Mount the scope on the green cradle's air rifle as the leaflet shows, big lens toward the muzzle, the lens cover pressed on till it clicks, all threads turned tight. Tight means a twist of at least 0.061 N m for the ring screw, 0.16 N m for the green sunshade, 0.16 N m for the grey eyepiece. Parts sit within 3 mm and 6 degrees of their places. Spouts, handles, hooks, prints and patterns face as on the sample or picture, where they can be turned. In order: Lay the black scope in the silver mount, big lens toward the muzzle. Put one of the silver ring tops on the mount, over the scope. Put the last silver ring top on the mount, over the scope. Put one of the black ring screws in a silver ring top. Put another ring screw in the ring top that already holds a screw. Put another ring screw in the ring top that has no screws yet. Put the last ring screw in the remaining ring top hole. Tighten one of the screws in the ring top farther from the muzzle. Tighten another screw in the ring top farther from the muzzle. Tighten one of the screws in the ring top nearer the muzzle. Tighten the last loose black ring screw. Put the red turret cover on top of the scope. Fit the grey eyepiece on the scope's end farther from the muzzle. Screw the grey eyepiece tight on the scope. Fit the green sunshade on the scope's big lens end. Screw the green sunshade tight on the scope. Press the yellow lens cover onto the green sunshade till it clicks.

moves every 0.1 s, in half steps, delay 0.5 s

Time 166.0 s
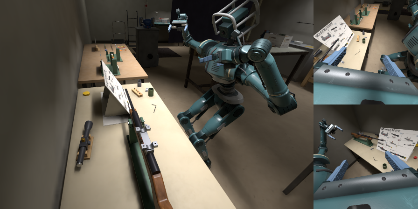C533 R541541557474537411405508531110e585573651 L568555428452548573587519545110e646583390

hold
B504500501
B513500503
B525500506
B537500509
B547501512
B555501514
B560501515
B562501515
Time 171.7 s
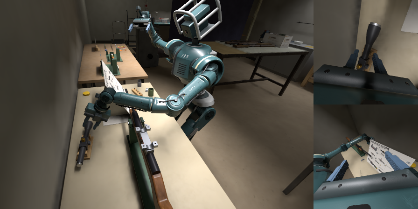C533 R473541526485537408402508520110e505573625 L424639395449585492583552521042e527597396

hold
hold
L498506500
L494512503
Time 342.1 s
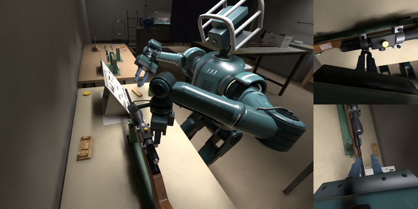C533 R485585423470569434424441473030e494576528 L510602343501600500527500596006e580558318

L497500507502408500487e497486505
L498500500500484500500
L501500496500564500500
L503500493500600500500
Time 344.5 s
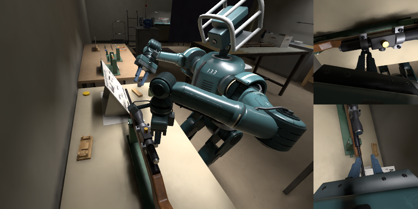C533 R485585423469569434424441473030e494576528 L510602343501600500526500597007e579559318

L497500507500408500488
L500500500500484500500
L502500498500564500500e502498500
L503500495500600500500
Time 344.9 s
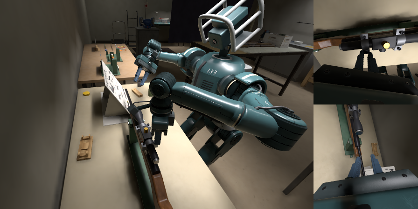C533 R485585423469569434424441473030e494576528 L510602343500600500481500598012e580558318

L501500494500598500500
L501500496500560500500
L502500498500520500500
hold
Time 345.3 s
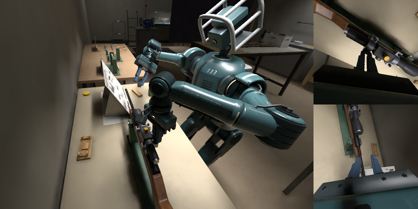C533 R485585423469569434424441473030e494576528 L509602344500600500450500586007e579557318

hold
L499500496498544498500
L499498494498574498510
L500500498500514500505
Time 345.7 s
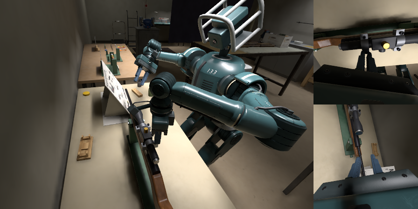C533 R485585423469569434424441473030e494576528 L510602343500600500503500600007e580558318

L500500502500436502500e502490502
L498500502500400502500
L499500506502394500500
L499500508502394500500
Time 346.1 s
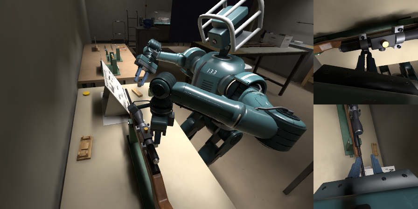C533 R485585423469569434424441473030e494576528 L510602343501600500526500597007e579559318

L497500505500408500488
L498500500498484500500
L501500496498564500500e502498500
L503500493500598500500
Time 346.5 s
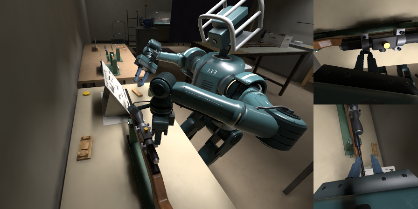C533 R485585423469569434424441473030e494576528 L510602343500600500481500598012e580558318

L501500494500606500500
L501500494500606500500
L499500494500590500510
L500500498500516498506
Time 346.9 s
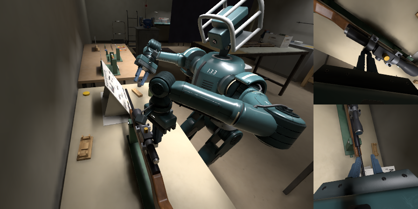C533 R485585423469569434424441473030e494576528 L509602344500600499450501586006e579557318

L500500502500436500500e500490502
L498502500498400500500
L499500506500394500500
L497500509500394502500
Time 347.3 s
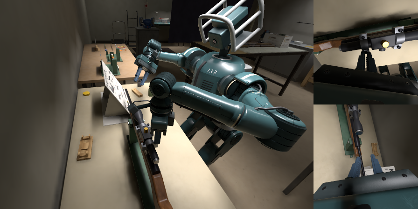C533 R485585423470569434424441473030e494576528 L510602343500600500525500597006e580559318

L499500504500410502488
L500500500500484500500e500494502
L502500498500562498500
L503500493500598500500
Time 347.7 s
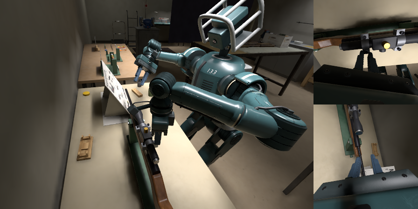C533 R485585423470569434424441473030e494576528 L510602343501600500481500598012e579558318

L501500494500606500500
L501500494498606500500
L499500494498590500510e500500500
L500500498500516500506
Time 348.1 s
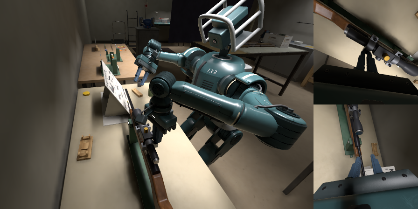C533 R485585423469569434424441473030e494576528 L509602344500600500449500586006e579557318

L500500502500436500500
L498502500500400500500
L499500506500394500500
L497498509500394500500e500490502
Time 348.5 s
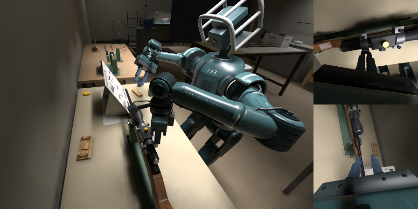C533 R485585423469569434424441473030e494576528 L510602343500600500525500597006e580559318

L497500507500410500488e500490502
L500500500500484500500
L501500496500564500500
L501500494500598500500
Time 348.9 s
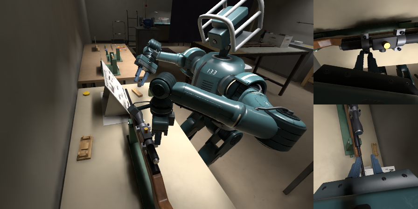C533 R485585423470569434424441473030e494576528 L510602343500600500481500598012e579558318

L501500494500604500500e506504497
L501500492500604500500
L499500494498590500510
L500500498498516500506
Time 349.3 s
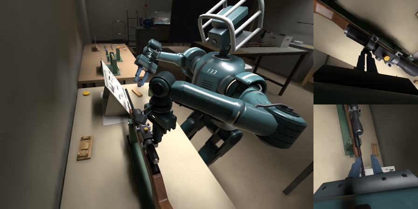C533 R485585423470569434424441473030e494576528 L510602344500600500449500586006e579558318

L498502500500436500500
L499502504502402500500e500490502
L499500508500396500500
L499500508500396500500
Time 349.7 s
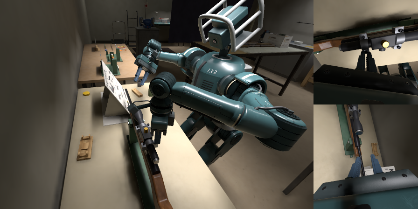C533 R485585423469569434424441473030e494576528 L510602343500600500524500597007e580559318

L497500505500410500488
L500500500500484500500
L501500496500562500500
L503500493500598500500e502500500
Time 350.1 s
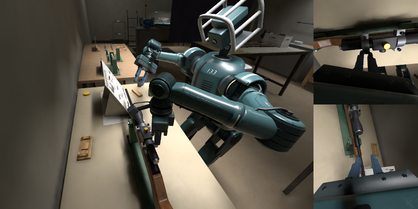C533 R485585423469569434424441473030e494576528 L510602343500600500480500598012e579557318

L501498494500604500500
L501498494498604500500
L499498494498590500510
L500498498500516500506
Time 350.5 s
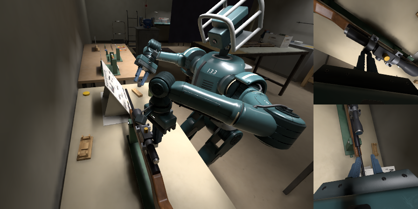C533 R485585423470569434424441473030e494576528 L510602344500600500449500586007e579558318

L498500502500436502500
L498502502500402502500e502490502
L499500506500396500500
L497500509502394500500
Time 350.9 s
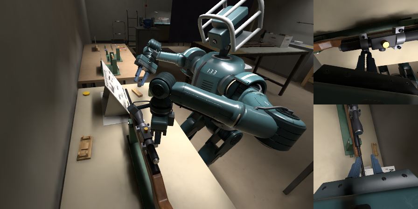C533 R485585423469569434424441473030e494576528 L510602343500600500524500597006e579559318

L497502505502408500488
L500500500500484500500
L504500497498564500500e502498500
L503500495498598500500
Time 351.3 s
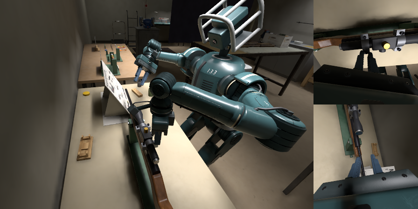C533 R485585423469569434424441473030e494576528 L510602343500600500480500598012e580557318

L503500493500604500500
L501500494500604498500
L501500494500590498510
L500500498500516500506
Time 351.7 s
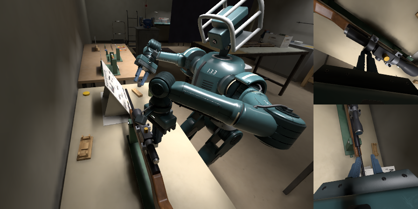C533 R485585423469569434424441473030e494576528 L509602344500600500449500586006e579557318

L498500502500436502500e502490502
L499500506500402500500
L499500508500396500500
L499500506500396500500
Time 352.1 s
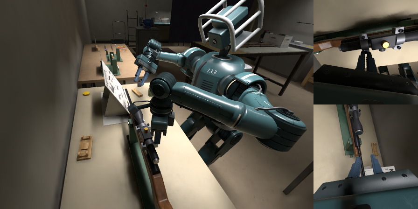C533 R485585423469569434424441473030e494576528 L510602343500600500524500597006e579559318

L499500504500410500488
L500500500500484500500
L501500496500562500500e502498500
L501500494500598500500
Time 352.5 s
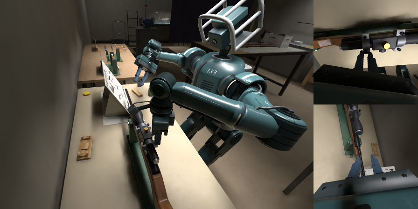C533 R485585423469569434424441473030e494576528 L510602343500600500480500598012e579558318

L501500494500596500500
L501500496500560500500
hold
hold
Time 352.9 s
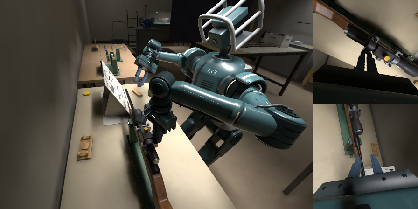C533 R485585423469569434424441473030e494576528 L510602344500600500449500586006e579557318

hold
L499500496498544500500
L499500494498574500510
L500500498500514500506
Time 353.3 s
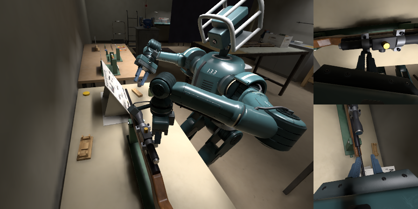C533 R485585423469569434424441473030e494576528 L510602343500600500502500600006e580558318

L498500502500436500500e500492502
L499502506500402500500
L499500508500396500500
L499500506502398500500
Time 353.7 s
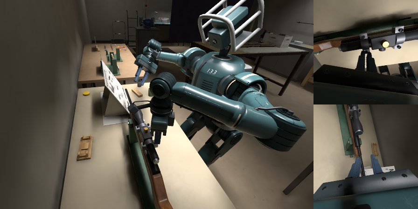C533 R485585423469569434424441473030e494576528 L510602343500600500524500597006e580559318

L497500505500410502488
L500500500500482500500e500490502
L502500498500562500500
L503500493500598500500
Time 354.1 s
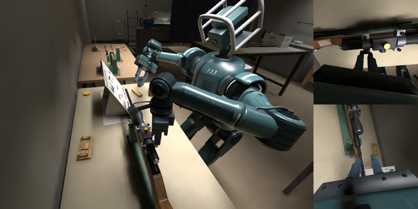C533 R485585423469569434424441473030e494576528 L510602343500600500480500598012e579558318

L501500494500604500500
L501500492498604500500
L499500494498588500510
L500500498500514500506
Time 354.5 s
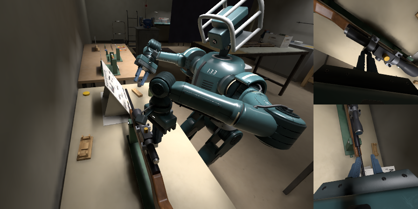C533 R485585423469569434424441473030e494576528 L509602344500600500449500586006e580557318

L498500502500438500500e500490502
L499500504500404500500
L499498508500396500500
L499500506500396500500
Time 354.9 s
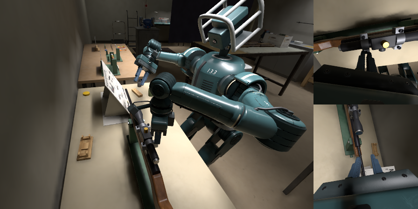C533 R485585423470569434424441473030e494576528 L510602343500600500524500597006e580559318

L497502505500410500488
L500500502500484500500
L502500498500562500500e504500499
L503500495500598500500
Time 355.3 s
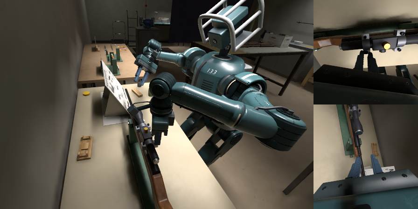C533 R485585423469569434424441473030e494576528 L510602343500600500480500598012e579558318

L501500494500604500500
L501500494500602500500
L499500494500588500510
L500500498500516500506e502496500
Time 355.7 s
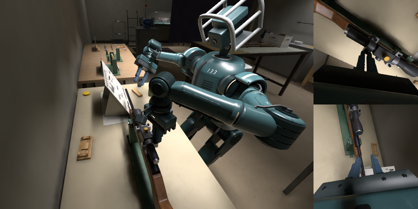C533 R485585423470569434424441473030e494576528 L509602344500600500449500586006e579557318

L500500502500438500500
L499502504500402500500
L499500506500396500500
L499498506500398500500e497486505
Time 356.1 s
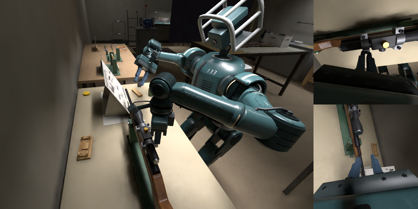C533 R485585423469569434424441473030e494576528 L510602343500600500523500597006e579559318

L497500507500412500488
L498500502500484500500
L502500498500562500500
L503500495500598500500
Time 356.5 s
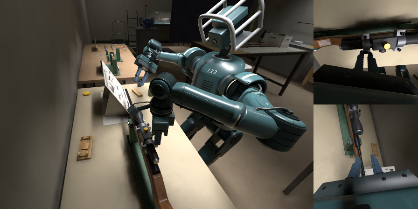C533 R485585423470569434424441473030e494576528 L510602343500600500479500598012e579558318

L503500493500602500500
L501500494500602500500
L501500494500588500510e500500500
L500500498500516500506
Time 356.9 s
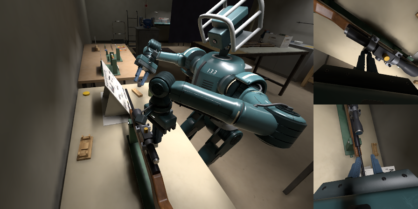C533 R485585423470569434424441473030e494576528 L509602344500600500449500586006e579557318

L500500502500438500500
L499502506500404500500
L499500506500396500500
L499500506500396500500e499486504
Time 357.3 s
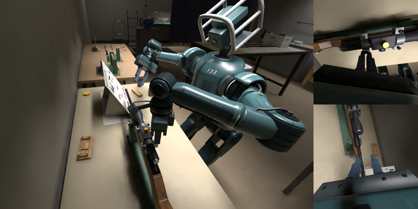C533 R485585423469569434424441473030e494576528 L510602343500600500523500597006e580559318

L497500505500412500488
L500500500500484500500
L501500496500562500500
L503500495500596500500
